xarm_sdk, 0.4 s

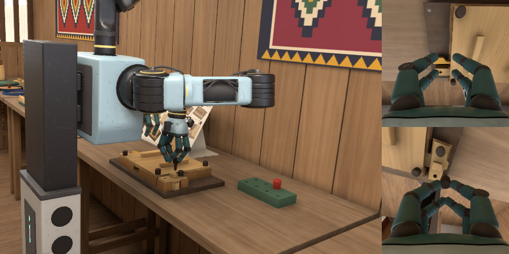R 270 -50 934, -9 -4 -100, 30 -95 1, 13, tips 19 -14 130, 19 15 130, -19 4 128, -19 -5 128. L 381 299 934, 0 0 -100, 0 -100 0, 25, tips 18 20 131, 19 -21 131, -19 -21 131, -19 21 131. Base. Camera -428 -1058 1313, 59 78 -22, 80 -59 6
right.set_servo_cartesian([269.9, -50.4, 933.5, 179.3, 5.4, 17.3])
right.set_gripper_position(97)
right.move_thumb(19.3, -13.9, 129.8)
right.move_index(18.6, 15.1, 130.5)
right.move_middle(-18.6, 4.3, 128.3)
right.move_ring(-18.6, -5.3, 128.3)
left.set_servo_cartesian([381.4, 299.3, 933.9, -179.9, 0.1, -0.1])
left.set_gripper_position(189)
left.move_thumb(18.5, 20.4, 130.8)
left.move_index(18.6, -20.6, 131.0)
left.move_middle(-18.6, -21.0, 130.6)
left.move_ring(-18.6, 21.0, 131.4)
base.move(0.0, 0.0, 0.0)

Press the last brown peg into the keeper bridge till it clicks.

right.set_servo_cartesian([240.0, -32.3, 911.5, 179.7, 5.8, 22.3])
right.set_gripper_position(0)
right.move_thumb(18.3, 8.1, 118.8)
right.move_index(19.6, -20.9, 108.5)
right.move_middle(-18.6, -23.7, 108.3)
right.move_ring(-18.6, 22.7, 108.3)
left.set_servo_cartesian([381.4, 299.7, 933.7, -179.9, 0.1, -0.1])
left.move_thumb(18.5, 20.6, 130.9)
left.move_index(18.6, -20.5, 131.0)
left.move_middle(-18.6, -20.5, 130.6)
left.move_ring(-18.6, 21.0, 131.5)
base.move(0.1, 0.0, 0.0)
